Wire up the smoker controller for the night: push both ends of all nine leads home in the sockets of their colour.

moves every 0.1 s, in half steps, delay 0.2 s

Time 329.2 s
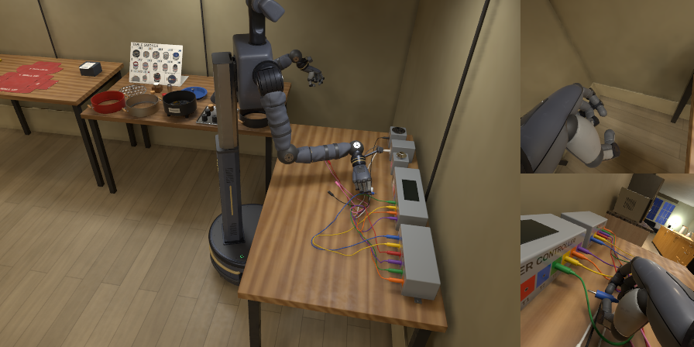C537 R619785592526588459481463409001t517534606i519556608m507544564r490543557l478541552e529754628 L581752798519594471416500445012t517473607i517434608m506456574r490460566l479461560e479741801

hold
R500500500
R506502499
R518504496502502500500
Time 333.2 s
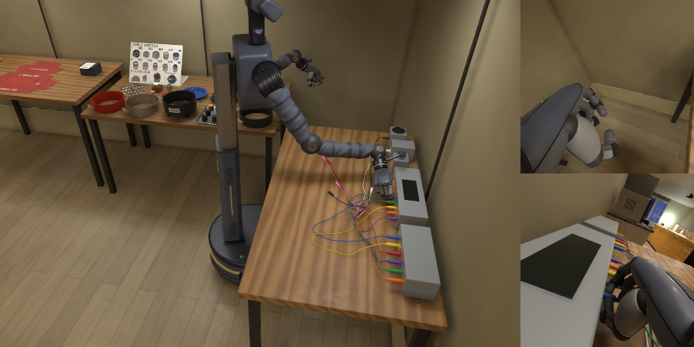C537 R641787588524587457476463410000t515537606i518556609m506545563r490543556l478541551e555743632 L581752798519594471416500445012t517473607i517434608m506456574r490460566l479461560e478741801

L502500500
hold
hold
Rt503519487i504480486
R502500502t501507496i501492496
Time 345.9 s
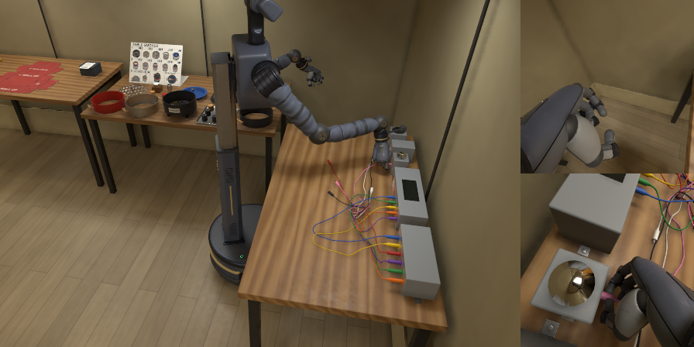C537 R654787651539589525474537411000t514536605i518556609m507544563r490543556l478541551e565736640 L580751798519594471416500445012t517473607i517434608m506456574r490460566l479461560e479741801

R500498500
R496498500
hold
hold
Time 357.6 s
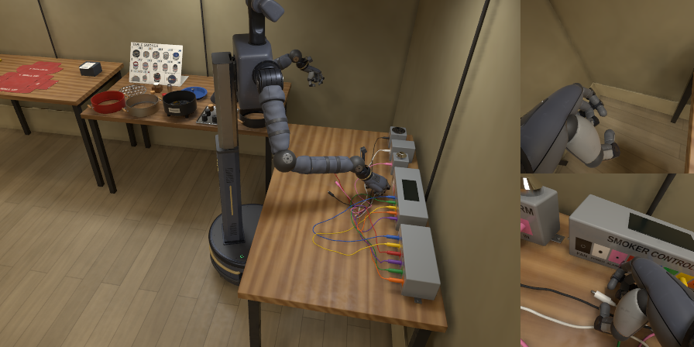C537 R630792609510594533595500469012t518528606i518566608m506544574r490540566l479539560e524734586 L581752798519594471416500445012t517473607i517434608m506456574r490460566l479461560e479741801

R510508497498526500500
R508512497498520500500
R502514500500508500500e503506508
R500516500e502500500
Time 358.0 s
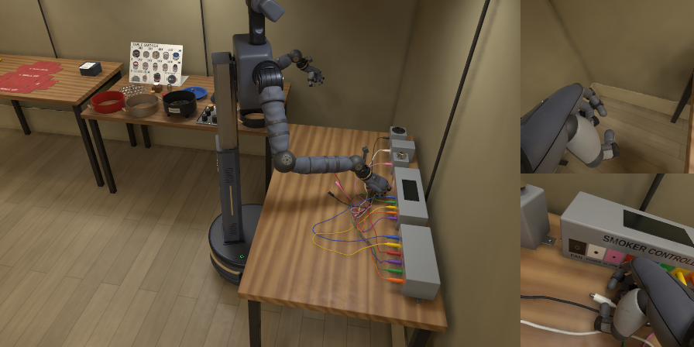C537 R632793609514594531591500459012t518528606i518566608m506544574r490540566l479539560e523737590 L581752798519594471416500445012t517473607i517434608m506456574r490460566l479461560e479741801

R500514498
R500510500
hold
R498502500
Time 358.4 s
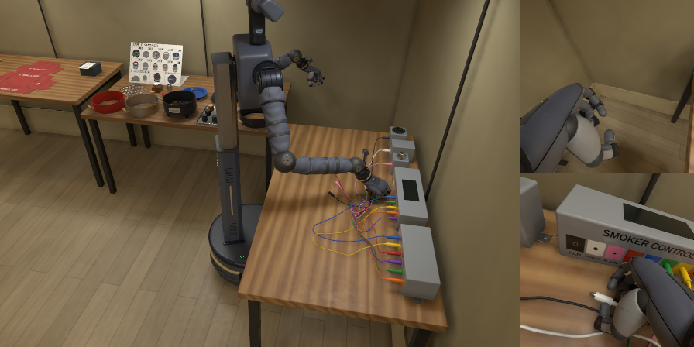C537 R632796608515594531590500457012t518528606i518566608m506544574r490540566l479539560e524738591 L581752798519594471416500445012t517473607i517434608m506456574r490460566l479461560e479741801

Rt499500501
hold
Rt500504501i500496500
Rt500505500i500495500
R500502500i500495500
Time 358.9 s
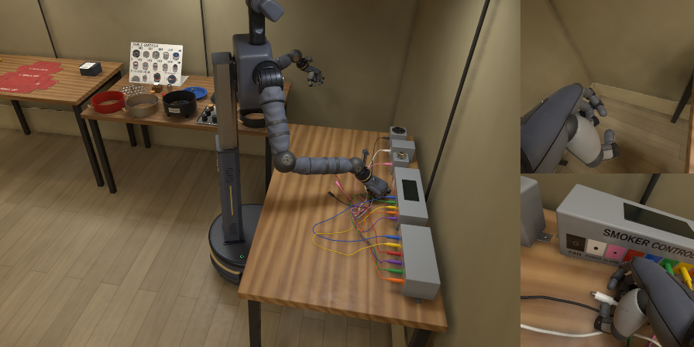C537 R632796609515594531590500457012t518528606i518566608m506544574r490540566l479539560e524738591 L581752798519594471416500445012t517473607i517434608m506456574r490460566l479461560e479741801

Ri500495500
Ri501495500
Rt500502500i501495500
Rt500503500i501495500
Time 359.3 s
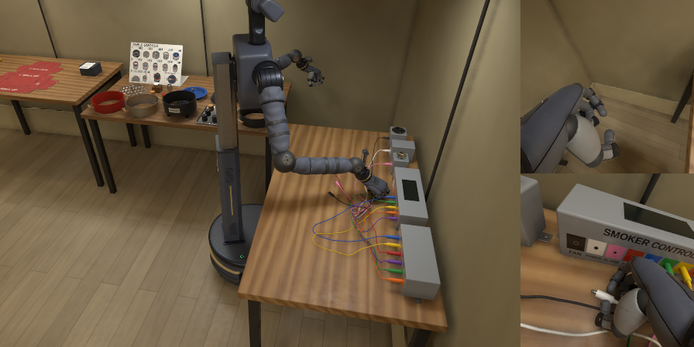C537 R632796609514594531590500457005t518532606i518561608m506543574r490540566l479539560e524738591 L581752798519594471416500445012t517473607i517434608m506456574r490460566l479461560e479741801

Ri500497500
Rt499503499i500496498r500500499
Rt500506497i501493496m500500497r500500497l500500498
Rt501509495i502490494l501500497
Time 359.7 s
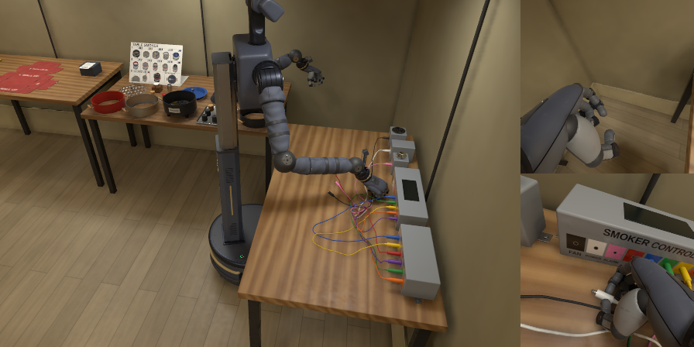C537 R632796609514594531590500457001t518534607i519557609m506543574r490540566l479539560e524738591 L581752798519594471416500445012t517473607i517434608m506456574r490460566l479461560e479741801

Ri502491495m500500497r500500497
Rm500500497r500500497l501501497
Rt500509496m500500497r500500497
Ri501491495m500500497r500500497l500500498
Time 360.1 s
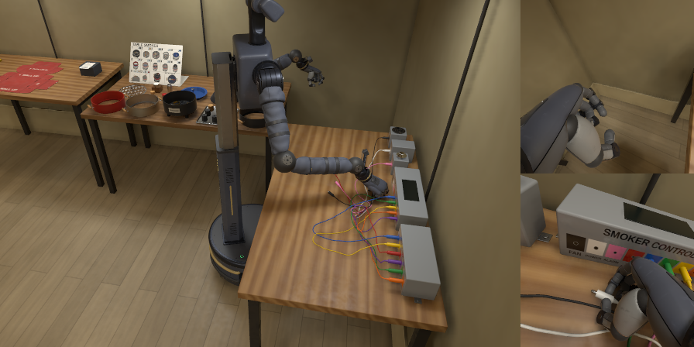C537 R632796609514594531590500457000t518534606i519555608m506544571r490540563l479539557e524738591 L581752798519594471416500445012t517473607i517434608m506456574r490460566l479461560e479741801

Rt500510495i501490494m500500497r500500497l500500498
R500496502t501512494i502488493m500500497l500500498
R502492504m500500497r500501498l500501498
R505488514m500500497
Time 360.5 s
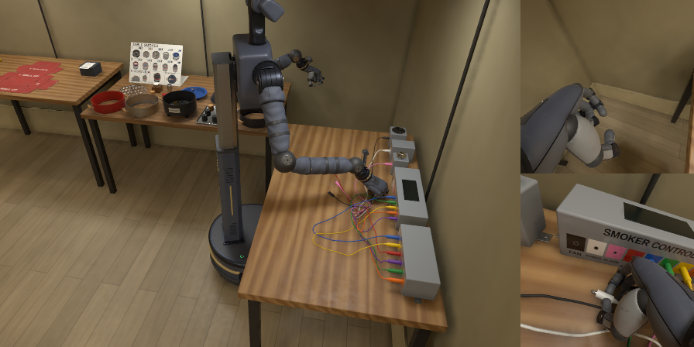C537 R632796609514594531590500457000t518535606i519555608m506544567r490540559l479539554e524738591 L581752798519594471416500445012t517473607i517434608m506456574r490460566l479461560e479741801

R506486526500502500500m500501498l500501499
R510490539r499501499l500501499
R512494547500502500500
R513498549500502500500
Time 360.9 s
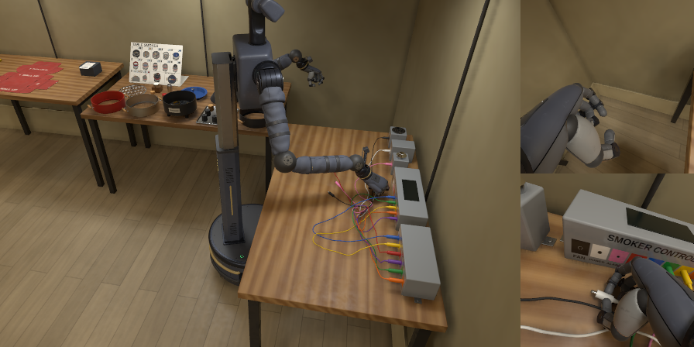C537 R632794611514594531590500456000t518535606i520555608m506544563r490540557l479541552e524739592 L581752798519594471416500445012t517473607i517434608m506456574r490460566l479461560e479741801

R510504545500504500500r500502499
R509508537
R507512531
R506512522
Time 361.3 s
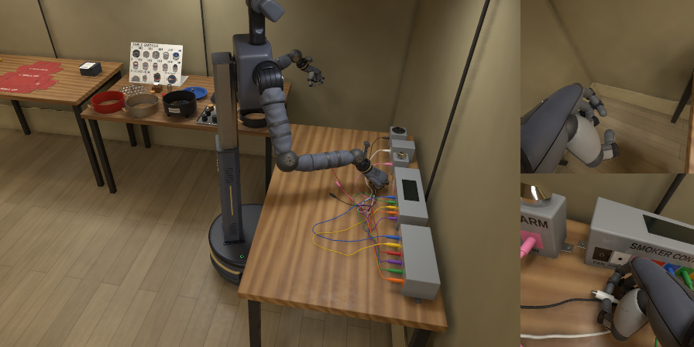C537 R635794621515594530589500454000t517535606i520555608m506545563r490542556l478541551e527743599 L581752798519594471416500445012t517473607i517434608m506456574r490460566l479461560e479741801

R503510516
hold
R501504506
R501504506 L500502502
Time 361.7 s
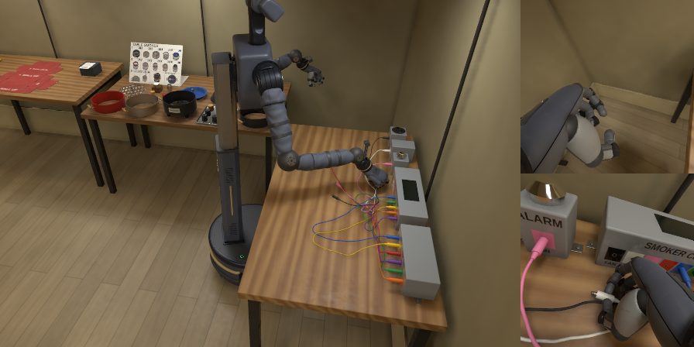C537 R636796625515594530589500454000t516535606i520555608m506545563r490543556l478541551e529745603 L581751798519594471416500445012t517473607i517434608m506456574r490460566l479461560e479741801

hold
Rt503515493i502485491
R499500506t504522487i503479485 L500500502
R499494506t505524485i505478483
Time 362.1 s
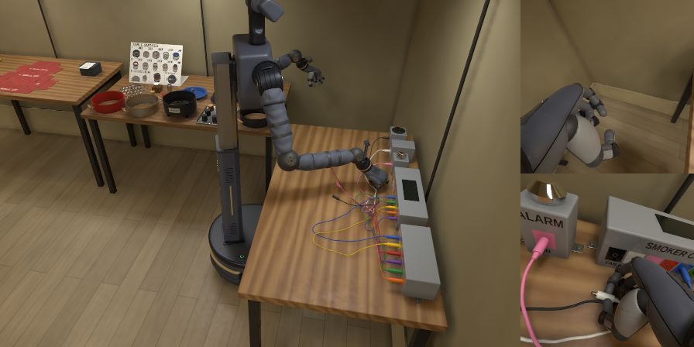C537 R636796626515594530589500454000t516535606i520555608m506545563r490543556l478541551e529745603 L581752798519594471416500445012t517473607i517434608m506456574r490460566l479461560e478741801

R501492508t505524484i505477482
R499492508 L502500500
R497494512500496498500
R497496512
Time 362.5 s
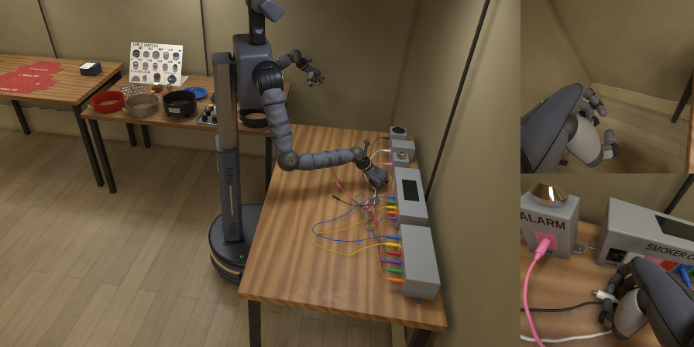C537 R636795626515594530589500454000t516536606i519556609m506545563r490543556l478541551e529745603 L581752798519594471416500445012t517473607i517434608m506456574r490460566l479461560e478741801

R497494514502496500500
R497494516502496500500
R497496516500496500500
R497496516500496500500
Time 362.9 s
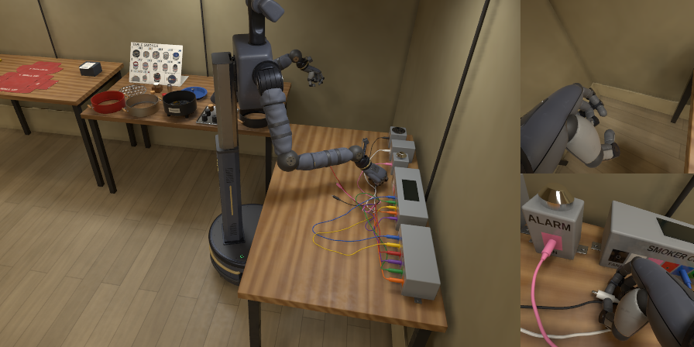C537 R636794628515594531590500456000t516536606i519556609m506545563r490543556l478541551e528745602 L581751798519594471416500445012t517473607i517434608m506456574r490460566l479461560e479741801

R498496518500494500500
R498498518500494500500
R498498520500496500500 L498502504
R498498522500496500500
